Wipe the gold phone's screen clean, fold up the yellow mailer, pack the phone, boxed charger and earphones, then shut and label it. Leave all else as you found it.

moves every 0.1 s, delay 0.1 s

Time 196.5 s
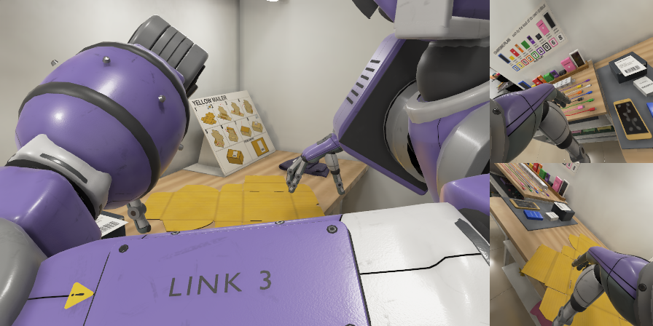C516 R546581468500600500401500514096t515488623i521606624m504606625r487607622e622552420 L458552359500600500599500486096t515512623i521394624m504394625r487393622e472535287

hold
R500497500 L500496500
R500490500e498497500 L500489500e501490500
R499484500e497493500 L500483500e503484500
R499483500e497491500 L500483500e504484500
R500489500e498494500 L500490500e503491500
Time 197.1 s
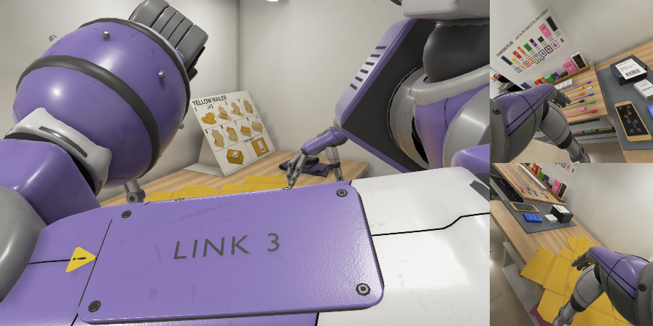C516 R546576468500600500401500514096t515488623i521606624m504606625r487607622e622550420 L458546359500600500599500486096t515512623i521394624m504394625r487393622e473530288

Re499498500 L500497500
hold
hold
R500499500
hold
hold
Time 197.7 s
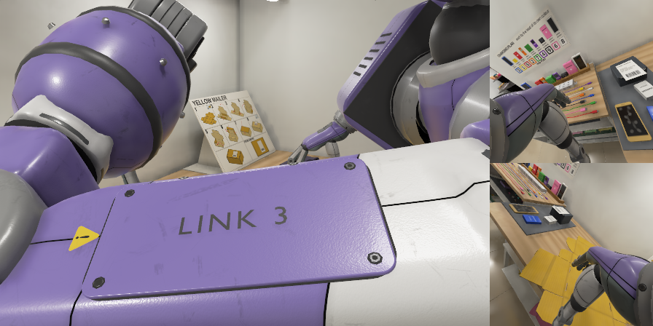C516 R546574468500600500401500514096t515488623i521606624m504606625r487607622e621549420 L458545359500600500599500486096t515512623i521394624m504394625r487393622e474528287

B500498499
B499494497
B498490495
B497487493
B497484491
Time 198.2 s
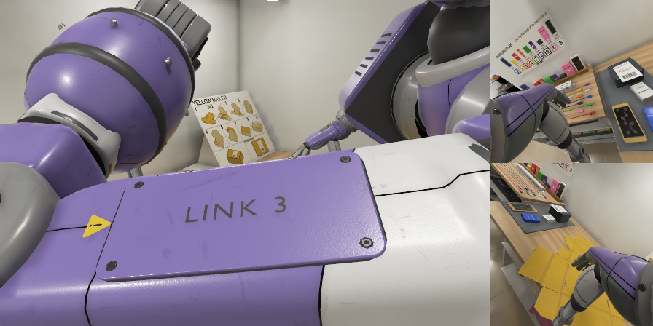C516 R549574471500600500401500515096t515488623i521606624m504606625r487607622e622549422 L459545363500600500599500485096t515512623i521394624m504394625r487393622e474528290

B496481489
B495478488
B495476487
B495473485
B494470483
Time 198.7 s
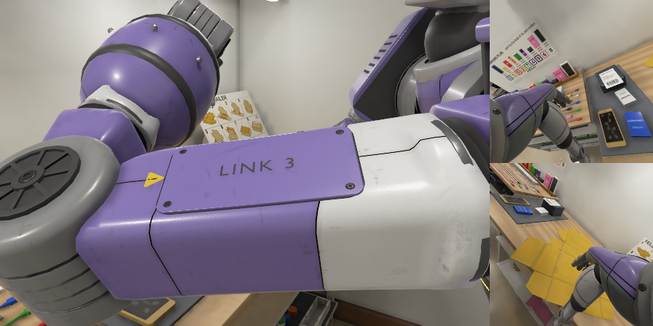C516 R559574483500600500402500519096t515488623i521606624m504606625r487607622e630549430 L465545379500600500598500481096t515512623i521394624m504394625r487393622e477528305

B493469482
B493467481
B493466481
B492464480
B492463480
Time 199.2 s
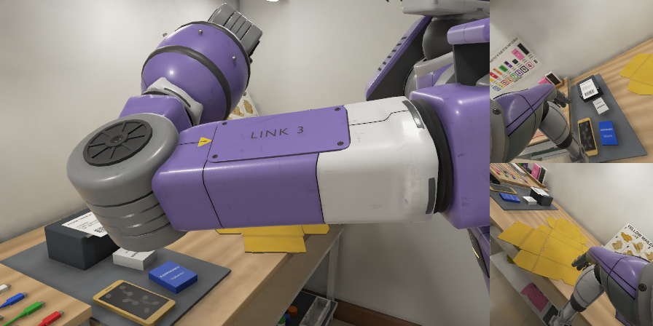C516 R577574501500600500403500526096t515488623i521606624m504606625r487607622e643549443 L475545404500600500597500474096t515512623i521394624m504394625r487393622e481528329

B492462479
B492462479
B492461479
B492461479
B492462478
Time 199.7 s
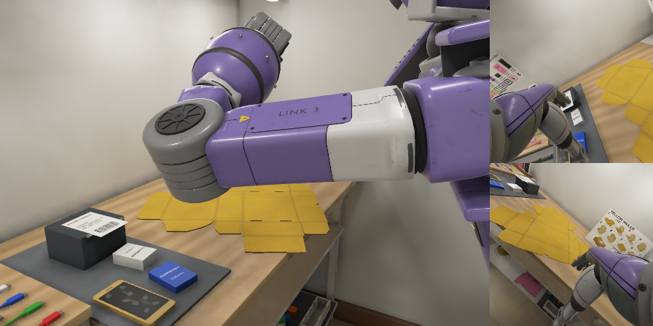C516 R598574521500600500406500534096t515488623i521606624m504606625r487607622e660549457 L490545432500600500594500466096t515512623i521394624m504394625r487393622e489528356

B492463479
B492464480
L500500500 B492466481
B493466481
B493468482
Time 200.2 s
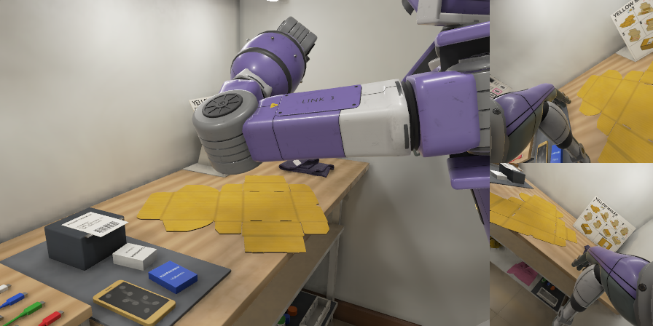C516 R621574537500600500409500541096t515488623i521606624m504606625r487607622e677549469 L505545458500600500591500459096t515512623i521394624m504394625r487393622e499528382

B494470484
B495473485
B495475486
B495478488
B496481490
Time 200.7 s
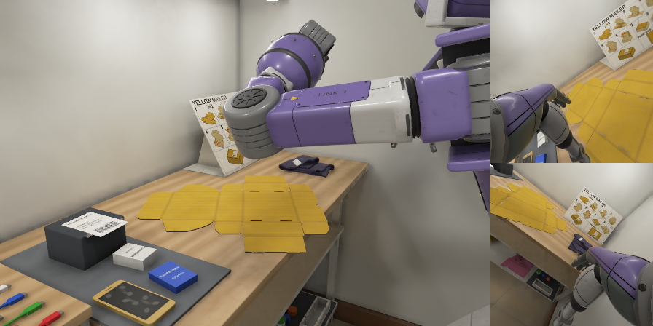C516 R638574549500600500411500546096t515488623i521606624m504606625r487607622e691549478 L519545476500600500589500454096t515512623i521394624m504394625r487393622e509528402

B497484491
B497487492
B498491494
B499494497
hold
